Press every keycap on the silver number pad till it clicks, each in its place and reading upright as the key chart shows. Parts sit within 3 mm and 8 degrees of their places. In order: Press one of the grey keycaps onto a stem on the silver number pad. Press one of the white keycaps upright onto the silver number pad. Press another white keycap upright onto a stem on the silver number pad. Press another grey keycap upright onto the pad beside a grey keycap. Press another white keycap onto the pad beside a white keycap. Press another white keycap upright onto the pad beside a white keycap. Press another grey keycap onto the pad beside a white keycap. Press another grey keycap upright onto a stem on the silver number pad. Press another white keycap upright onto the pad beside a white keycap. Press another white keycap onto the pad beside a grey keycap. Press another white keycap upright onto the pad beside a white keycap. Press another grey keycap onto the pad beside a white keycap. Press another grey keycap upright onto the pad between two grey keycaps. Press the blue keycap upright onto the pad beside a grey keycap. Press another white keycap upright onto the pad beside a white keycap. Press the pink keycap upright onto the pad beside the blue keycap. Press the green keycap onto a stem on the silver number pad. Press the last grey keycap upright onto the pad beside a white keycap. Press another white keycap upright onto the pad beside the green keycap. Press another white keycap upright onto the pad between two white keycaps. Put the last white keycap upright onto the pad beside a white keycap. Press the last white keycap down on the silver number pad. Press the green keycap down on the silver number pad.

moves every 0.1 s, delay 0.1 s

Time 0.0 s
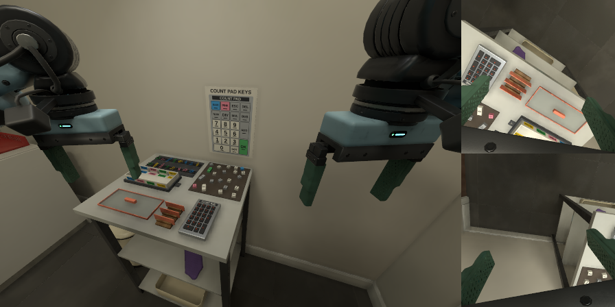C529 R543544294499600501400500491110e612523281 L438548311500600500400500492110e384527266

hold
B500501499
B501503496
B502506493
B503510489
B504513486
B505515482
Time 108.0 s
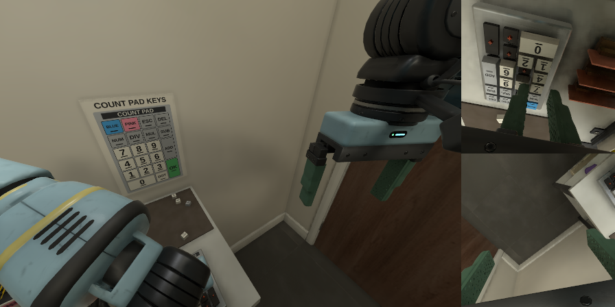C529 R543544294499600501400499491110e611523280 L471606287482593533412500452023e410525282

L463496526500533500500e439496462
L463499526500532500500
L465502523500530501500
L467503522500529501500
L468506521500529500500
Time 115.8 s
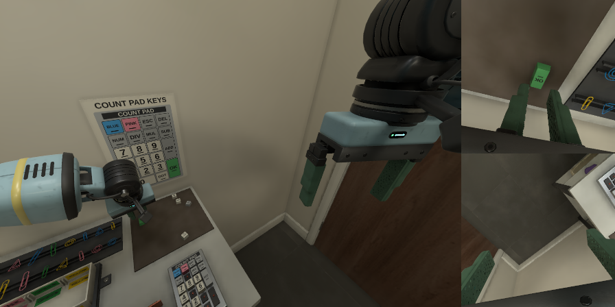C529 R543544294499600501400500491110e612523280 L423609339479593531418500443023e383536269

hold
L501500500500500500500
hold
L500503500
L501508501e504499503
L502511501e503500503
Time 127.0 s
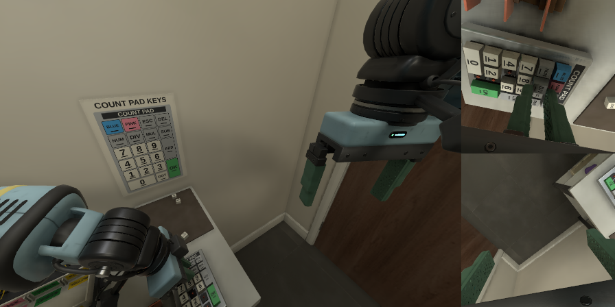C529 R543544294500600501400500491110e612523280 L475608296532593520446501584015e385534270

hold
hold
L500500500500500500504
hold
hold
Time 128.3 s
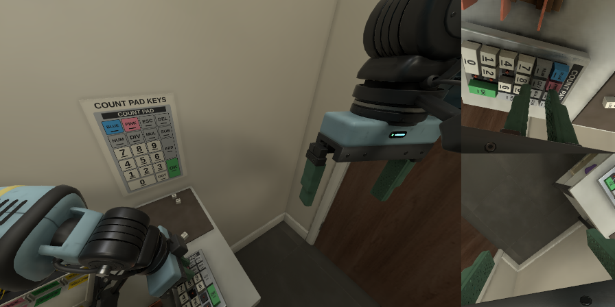C529 R543544294499600501400500491110e612523280 L475607297532593520445500584019e385534269

L498506503
L500505500
hold
L500502500500500501500
hold
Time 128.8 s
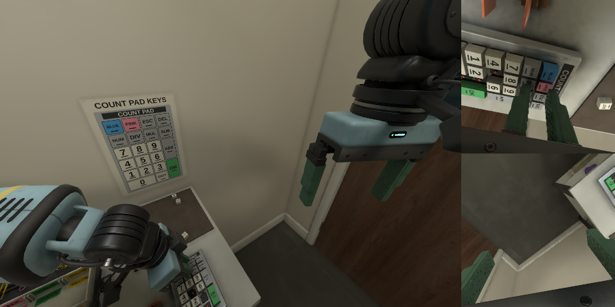C529 R543544294500600501400500491110e612523281 L474609299532593520445500584019e384535269

hold
L500497500
L500492502500499500500
L496488513501495500500
L491488527500489500500e501492499
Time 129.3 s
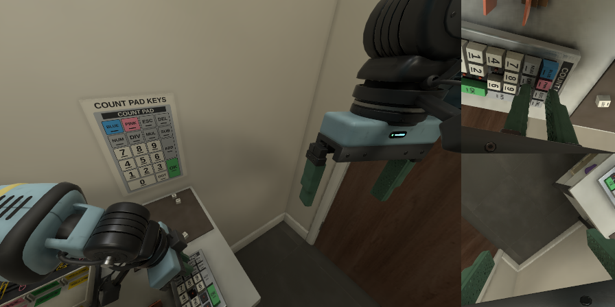C529 R543544294500600500400500491110e612523280 L474607299531593520445500583019e385534269

L487493542500485500500e503496502
L485501551500483500500e507500506
L486512546500483500500
L488518535500486500500
L494513518501492500500
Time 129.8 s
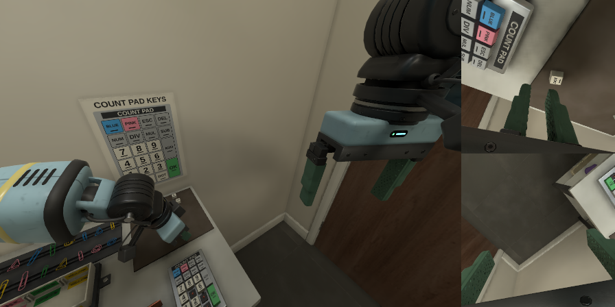C529 R543544293500600500400500491110e612522280 L467606320524593528425500566019e387533271

L498505505
hold
hold
L500504500500500500504
L500509499
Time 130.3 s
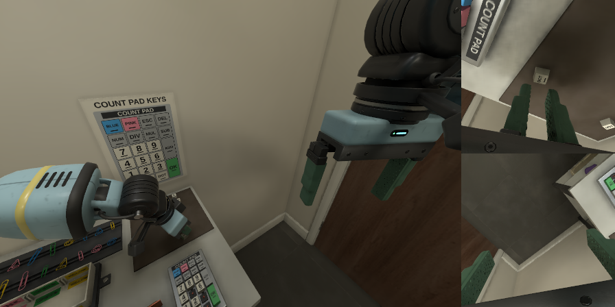C529 R543543293500600501400500491110e612522280 L466609325522593530420500560019e388536273

L500510499
L500508500
L500505500
hold
hold
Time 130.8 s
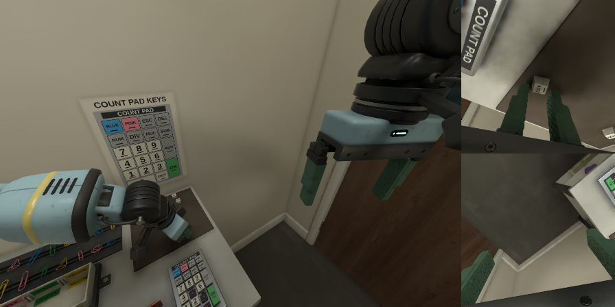C529 R543544293500600501400500491110e612522280 L466613325522593530420500560023e389538273

hold
L500499500500501500489
hold
hold
hold
L500498500
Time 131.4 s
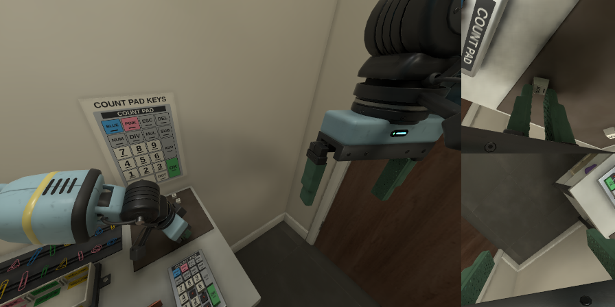C529 R543544293500600501400500491110e612522280 L466613325523593530421500561015e388538273

L500493500
L500489499500495500500
L501488497500486500500
L503489494500477500500
L505490490500472500500e511489506
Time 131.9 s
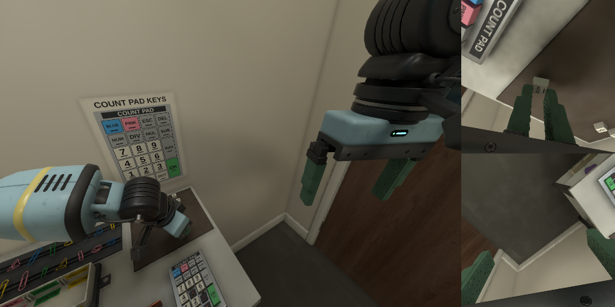C529 R543544293500600501400500491110e612522280 L466609324518593533413500549015e389536273

L506491486500468500500e518486509
L508492482500464500500
L510494478500460500500
L512493476500457500500
L512495474500455500500
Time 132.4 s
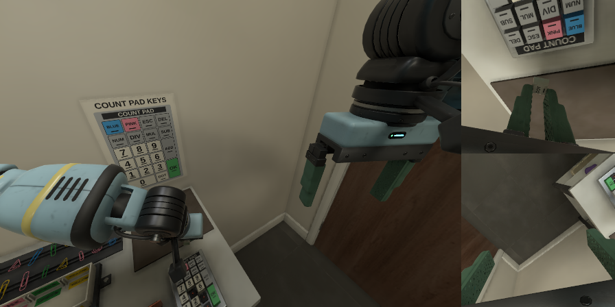C529 R543544294500600500400500491110e612523280 L470605314494593537401500485015e399531278

L513496472500454500500e537494514
L513496470500453500500e538495512
L514497469500453500500e533499510
L514499469500454500500
L514500470500455500500
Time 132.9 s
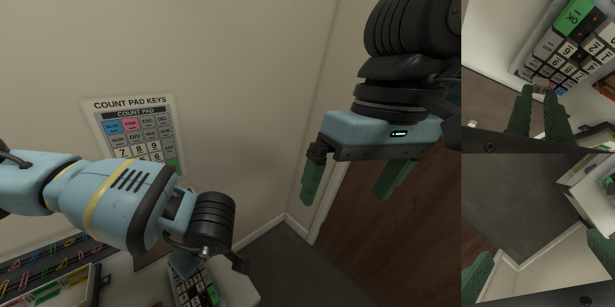C529 R543544293500600501400500491110e612522280 L477602298468593519448500415015e419529285

L514500472501457500500
L513501474500459499500e515505503
L512503477500462499500e509504502
L510504480500465500500e506505502
L508505485500469500500e503504501
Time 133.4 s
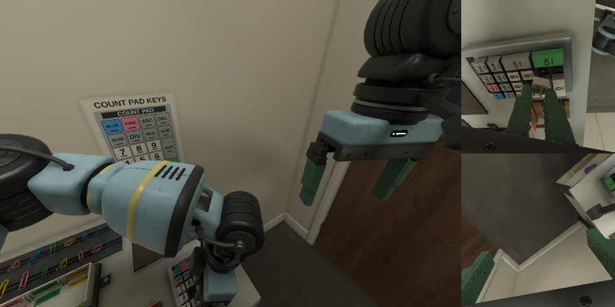C529 R543544294500600501400500491110e612523280 L484603284464593492522500402015e429532288

L506506490500474500500e499506501
L503505494500482500500e498507501
L501501498e498502500
Le499500500
L500501500500500500500
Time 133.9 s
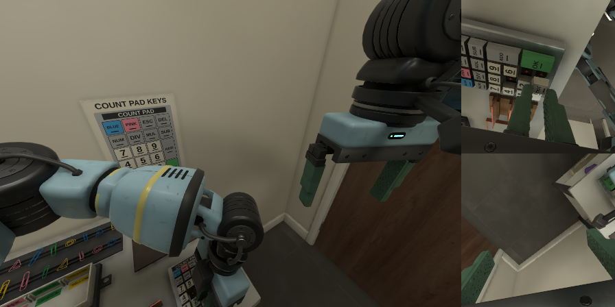C529 R543544294500600501400500491110e612523280 L486606280468593480553500415015e429534289

hold
L500503500
L500507500
L500509500500501499500
L500507500
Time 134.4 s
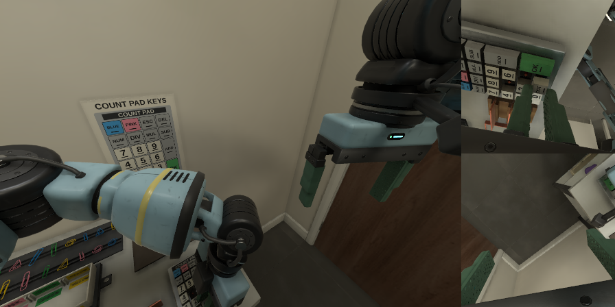C529 R543545294500600501400500491110e612523281 L486608280468593480553500415015e429535289

L500505500
L500505500
L500504500
hold
hold
L500500500
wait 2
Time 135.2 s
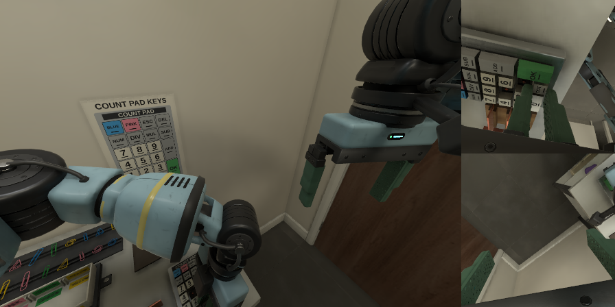C529 R543545294500600501400500491110e612523280 L486610280469593480552499415015e429537289

hold
L500500500500500500514
L500500500500500500508
hold
hold
L500498500
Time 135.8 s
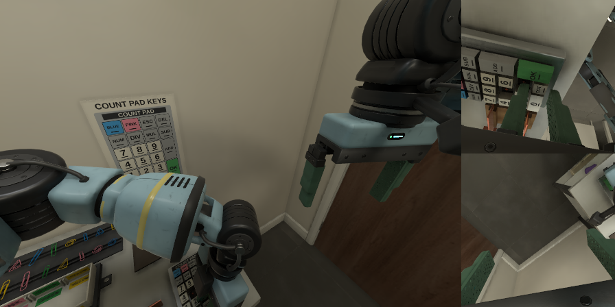C529 R543545294500600501400500491110e612523280 L486610280469593480552499415023e429537289

L500495500
L498492503500503500500
L495491509500510501500
L490492519500517501500
L485494531500523500500
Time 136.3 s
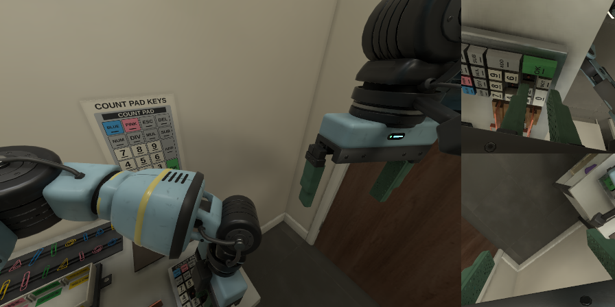C529 R543545294500600501400500491110e612523281 L485607282467593482547500411023e429535289

L479495541500527500500
L474496551500530500500
L471497559500533500500e482496496
L468499564500535500500e480496495
L467500567501536500500e478497494
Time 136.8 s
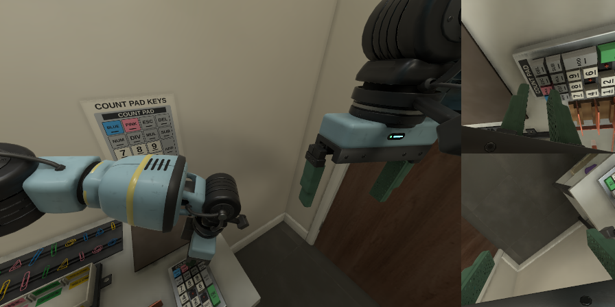C529 R543545294499600501400500491110e612523281 L474605306463593501496499400023e421534287

L467501568501537500500
L468502567501537500500
L470504563500535500500
L473505558500533500500
L477507550501531500500
